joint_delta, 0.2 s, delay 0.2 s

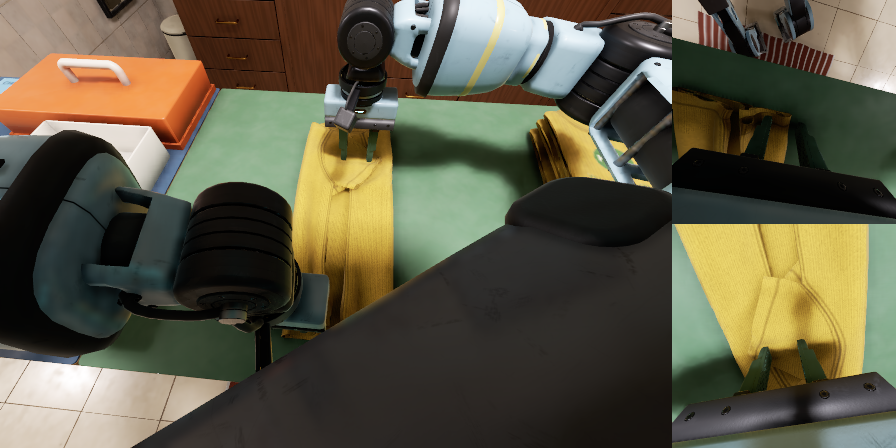R joints 113 50 -80 103 85 -95 88, 519 -265 20, -1 0 -100, 58 82 0, 37. L joints 131 7 -100 124 -87 78 -99, 304 -21 17, 0 0 -100, 58 82 0, 34. Torso joints 327. Base. Head -30 58. Camera 199 -34 393, 46 -27 -85, -50 -87 0

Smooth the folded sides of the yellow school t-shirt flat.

R498513501510499501497514 L507487495496504491507512 B500500500 E501500
